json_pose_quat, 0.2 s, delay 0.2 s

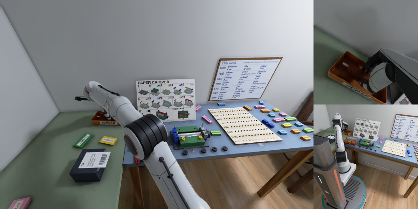R 732 402 50, -1 1 -100, 99 -15 -1, 23, tips 21 45 176, 33 89 178, 8 90 178, -15 61 79, -31 60 72. Base. Camera 31 149 577, 84 -9 -54, -11 -99 0
{"arm": {"position": [0.732, 0.402, 0.050], "rotation": [0.005, -0.759, -0.651, 0.002], "gripper": 0.023, "thumb": [0.021, 0.045, 0.176], "index": [0.033, 0.089, 0.178], "middle": [0.008, 0.090, 0.178], "ring": [-0.015, 0.061, 0.079], "little": [-0.031, 0.060, 0.072]}, "base": [0.000, 0.000, 0.000]}

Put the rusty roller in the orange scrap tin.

{"arm": {"position": [0.731, 0.402, 0.045], "rotation": [0.004, -0.759, -0.651, 0.000], "gripper": 0.009, "thumb": [0.023, 0.071, 0.168], "index": [0.031, 0.076, 0.173], "middle": [0.008, 0.076, 0.172], "ring": [-0.015, 0.062, 0.079]}}
